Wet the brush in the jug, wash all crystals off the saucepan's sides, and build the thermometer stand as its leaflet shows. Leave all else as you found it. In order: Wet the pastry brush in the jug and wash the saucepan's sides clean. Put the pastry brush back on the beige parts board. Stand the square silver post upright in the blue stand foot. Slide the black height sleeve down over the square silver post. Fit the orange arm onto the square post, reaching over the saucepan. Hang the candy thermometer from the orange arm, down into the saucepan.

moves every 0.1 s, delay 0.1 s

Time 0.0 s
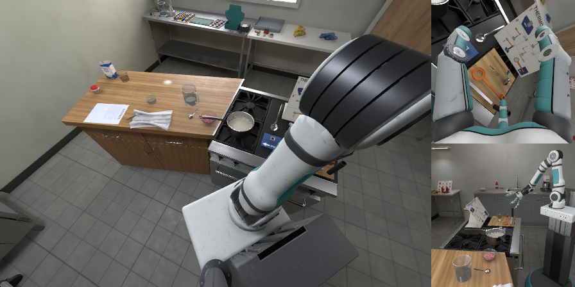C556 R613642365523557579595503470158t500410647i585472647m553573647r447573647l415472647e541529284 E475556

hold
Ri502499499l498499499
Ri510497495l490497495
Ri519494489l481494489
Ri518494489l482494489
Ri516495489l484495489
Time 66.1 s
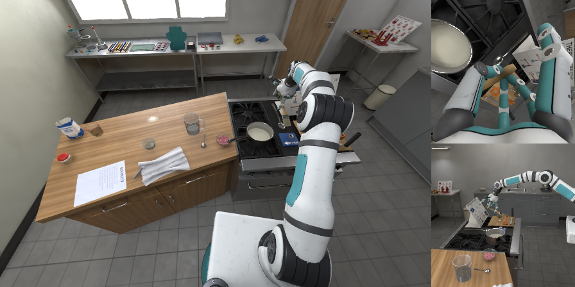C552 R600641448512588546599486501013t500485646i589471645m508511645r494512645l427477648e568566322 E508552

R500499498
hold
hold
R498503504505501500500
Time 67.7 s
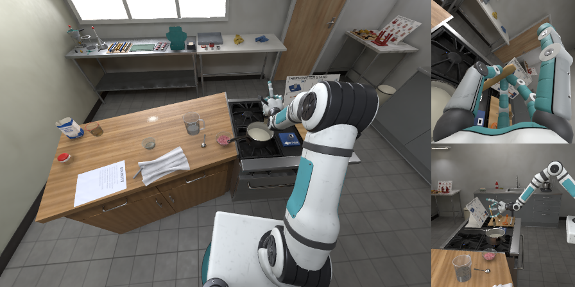C552 R579635432516508598599498484012t500485646i589471645m508511645r494512645l427477648e559549308 E508552

R493511481510499501500
R498513493
R501505498
R501499498
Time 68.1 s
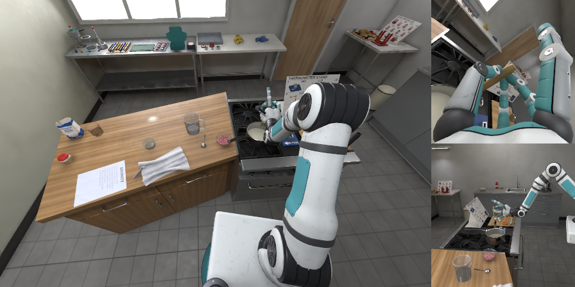C552 R576639427515500599599500485012t500485646i589471645m508511645r494512645l427477648e559552311 E508552

hold
hold
R501511499500500501500
R501526498500500503500
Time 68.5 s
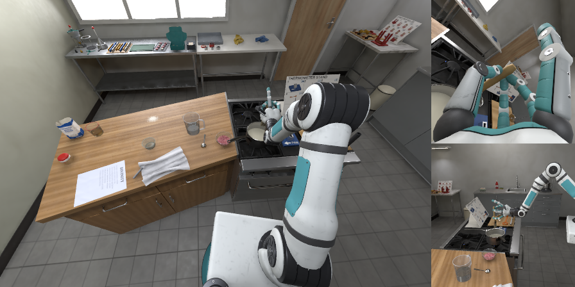C552 R576640427515500599599501485012t500485646i589471645m508511645r494512645l427477648e559553313 E508552

R495537499501500505500
R488540499501500506500
R483539499500500506500
R482535499500500505500
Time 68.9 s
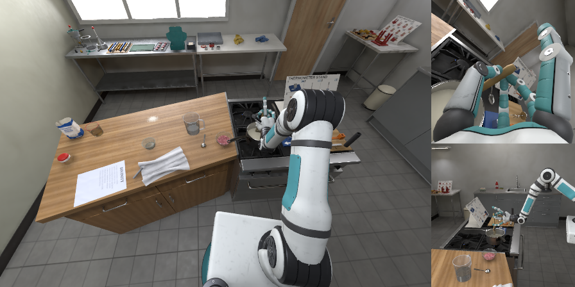C552 R572658427515501599598509485012t500485646i589471645m508511645r494512645l427477648e558565322 E508552

R481526500501500504500
R480515500501500503500
R483505499
R490500495499500500500
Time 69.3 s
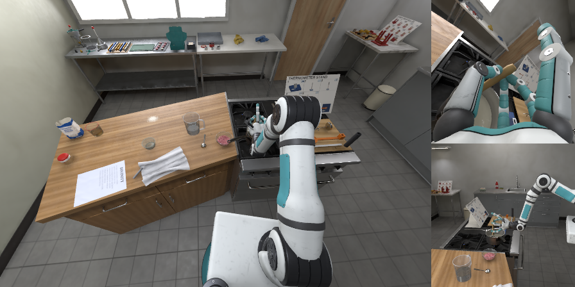C552 R563666427515501599598513485013t500485646i589471645m508511645r494512645l427477648e553571327 E508552

R496498488497500500500
R500498482496500500500
R503498478496499499500
R506498477496499498500
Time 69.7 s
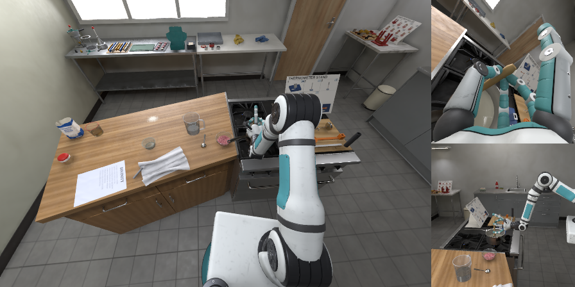C552 R562666421514506599598511485013t500485646i589471645m508511645r494512645l427477648e553566324 E508552

R510498478496500498500
R511498481496500497500
R504498494499500499500
R494499509502500502500
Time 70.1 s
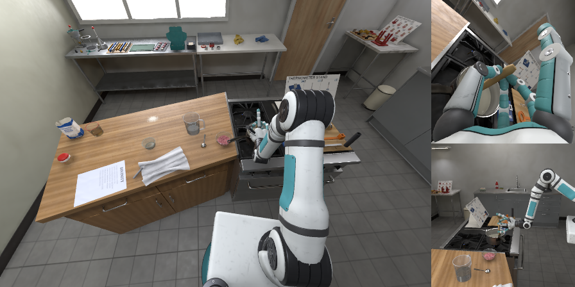C552 R565665414515509598599507485013t500485646i589471645m508511645r494512645l427477648e554563321 E508552

R489500518503500503500
R489500521504501503500
R493499522505501503500
R497500520505500502500
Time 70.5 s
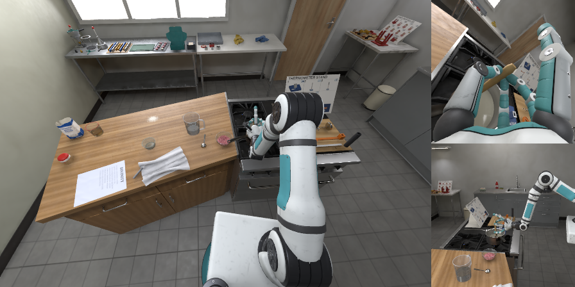C552 R561666424515504599598512484013t500485646i589471645m509511645r495513645l427477648e551568325 E508552

R500499506502500501500
R501499487498500500500
R503498477496499499500
R507497476496499499500
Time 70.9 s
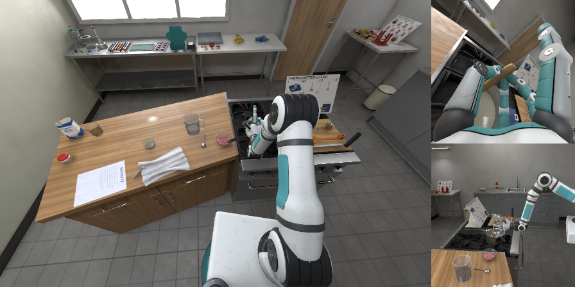C552 R561666421515505599598512485013t500485646i589471645m509511645r495512645l427477648e552567324 E508552

R511498480496500498500
R513499484496500497500
R510499490
R504499495
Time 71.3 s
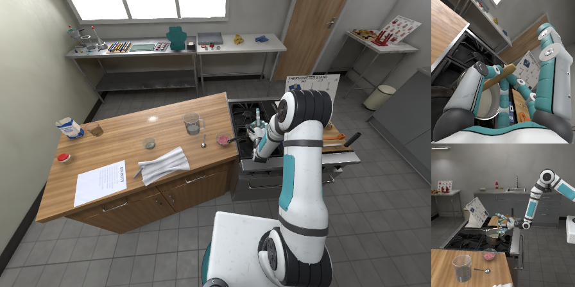C552 R565666415514510598599508485013t500485646i589471645m509511645r495512645l427477648e554563321 E508552

hold
hold
hold
hold
